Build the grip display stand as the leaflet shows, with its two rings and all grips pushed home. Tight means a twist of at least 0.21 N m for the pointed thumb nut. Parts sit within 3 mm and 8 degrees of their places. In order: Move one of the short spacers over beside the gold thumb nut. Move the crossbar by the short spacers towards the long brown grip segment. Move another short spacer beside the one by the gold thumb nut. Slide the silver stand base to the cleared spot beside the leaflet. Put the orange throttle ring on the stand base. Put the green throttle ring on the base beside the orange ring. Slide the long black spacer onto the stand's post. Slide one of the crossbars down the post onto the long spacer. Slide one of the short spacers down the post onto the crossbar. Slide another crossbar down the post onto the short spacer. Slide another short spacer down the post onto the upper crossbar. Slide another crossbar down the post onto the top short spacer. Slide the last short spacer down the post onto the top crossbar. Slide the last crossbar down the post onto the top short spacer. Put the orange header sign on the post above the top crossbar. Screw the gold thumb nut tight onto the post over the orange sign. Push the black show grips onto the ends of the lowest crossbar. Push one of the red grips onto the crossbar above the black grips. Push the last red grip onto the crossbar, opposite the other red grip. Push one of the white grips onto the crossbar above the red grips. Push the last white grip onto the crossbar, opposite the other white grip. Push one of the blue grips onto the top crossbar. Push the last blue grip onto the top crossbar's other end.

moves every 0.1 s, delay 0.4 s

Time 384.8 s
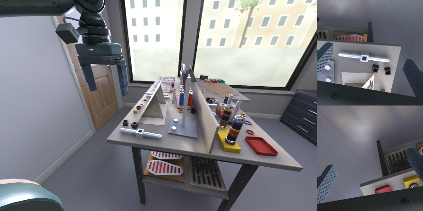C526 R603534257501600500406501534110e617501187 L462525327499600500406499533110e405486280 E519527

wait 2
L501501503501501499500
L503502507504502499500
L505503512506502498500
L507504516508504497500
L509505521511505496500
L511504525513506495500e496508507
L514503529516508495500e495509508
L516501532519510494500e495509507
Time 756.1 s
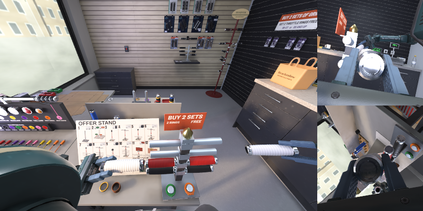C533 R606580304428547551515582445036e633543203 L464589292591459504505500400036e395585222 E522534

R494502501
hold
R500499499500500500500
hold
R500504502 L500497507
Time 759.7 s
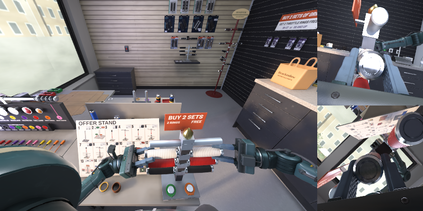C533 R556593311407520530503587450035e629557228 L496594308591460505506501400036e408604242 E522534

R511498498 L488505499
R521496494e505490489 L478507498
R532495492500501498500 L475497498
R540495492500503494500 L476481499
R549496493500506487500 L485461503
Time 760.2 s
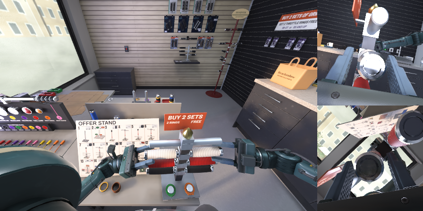C533 R556593311406519529502587450051e628557228 L496594308592460506506501400051e407603242 E522534

R556497495500508480500 L494446508
R560498496500509476500 L496443518
R561498496499510475500 L494448528500500500504e485491533
R562497496497510476500 L493455539499500501500e486490544
R562497495496510476500 L492463547499499503500e488487549
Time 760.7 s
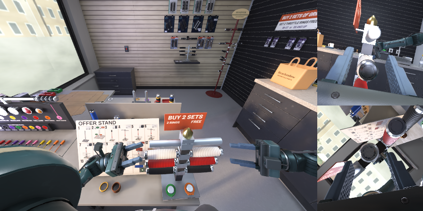C533 R574591307410528534508586450051e632550218 L485587308592460506506501400051e400598239 E522534

R562498495496510476500 L491470553499497507500e487479550
R563497494495510476500 L490475555499496511500e484468549
R563496494493510476500 L490479557498495516500
R561496494493510477500 L490482556497494519500
R554497494493508480500 L490486550497493519500
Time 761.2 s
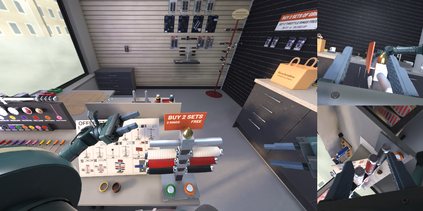C533 R608589304440565546535574442051e633540206 L481560326593463506507500400055e393591259 E522534

R545497494494507483500 L490491542498494516500
R540497495494506485500 L488494538498495515500
R544496495493507484500e500492510 L481498540497494516500e505479521
R551496494491508482500e500490514 L474502545496493519500e514498524
R554494493490508481500 L467511545495493520500e517501526
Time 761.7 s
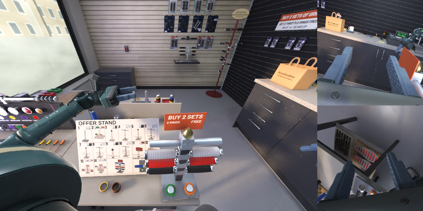C533 R641587300481588544549548427051e633536203 L476548355598491515515500401055e384567283 E522534

R556494492489509481500 L460521541494493522500e514496521
R549495492490508483500 L455532532493493522500e508492513
R535496494493506487500 L452539524493492522500
R520497497495503493500 L453546518493492522500
R508499498498501497500 L457550514492493521500
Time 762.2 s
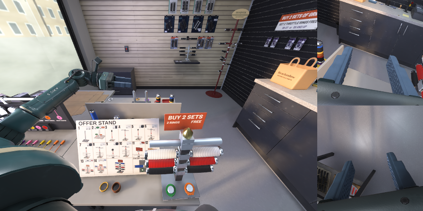C533 R667585297516594531549520415051e633532209 L464549378594524525526500403055e388557296 E522534

L464555511491493521500
L471560508490493521500
L479562504490493521500
L487561502490493520500
L492552501492494516500
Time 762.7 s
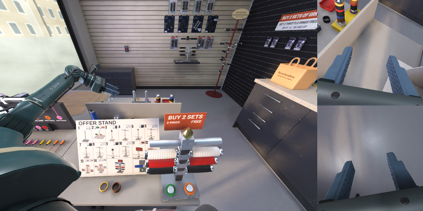C533 R684583294536592517542500409051e632530217 L439571391572563530538500408055e392554302 E522534

L496537500494496512500
L498522499496498507500
L500508499499499503500
hold
hold
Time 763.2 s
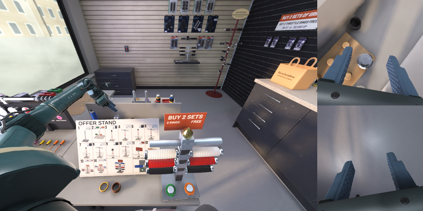C533 R684583294536592517542500409051e632531216 L428603393541588523550500413055e397558306 E522534

hold
L501512501500501499500
L501524501
L500531500
L500531500
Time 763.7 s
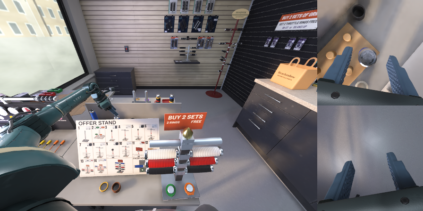C533 R684583294536592517542501409051e632531216 L428609392534592521552500414055e398559307 E522534

L500525500
L500518500
L500509500
hold
hold
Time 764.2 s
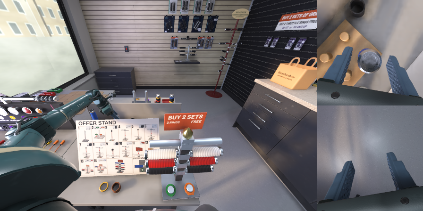C533 R684583294536592517542501409051e632531216 L428621392535591520551500414055e400564307 E522534

L500500500500500500460
L500500500500500500460
L500500500500500500460
L500500500500500500460
hold
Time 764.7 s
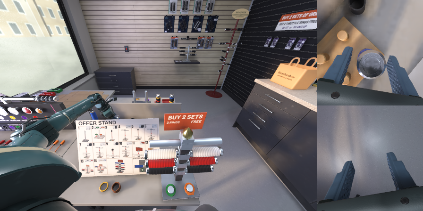C533 R684583294536592517542501409051e632531216 L428626392535591520551500414054e401565307 E522534

hold
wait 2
L500490500
L500479500
R500500500 L499469500
L499464499499501502500
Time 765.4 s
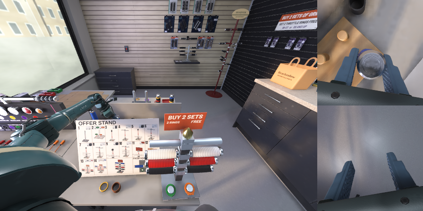C533 R684583294536592517542501409051e632531216 L428626392535591520551500414036e401565307 E522534

L498457498495504508500
L497451498493507513500
L497449498493508515500
L496452498493507515500
L497463498494505511500
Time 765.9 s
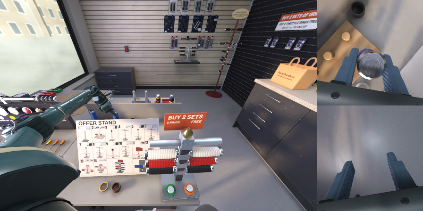C533 R684583294536592517542501409051e632531216 L427612392532593518550500413036e399561307 E522534

L498475499496503507500
L499488499498502504500
hold
hold
hold
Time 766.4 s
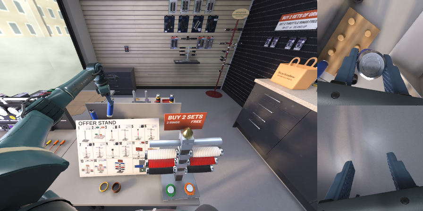C533 R684583294536592517542501409051e632531216 L426588391511599504539499408036e407550316 E522534

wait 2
B499502502
B498505506
B497508510
B497512513
B496515517
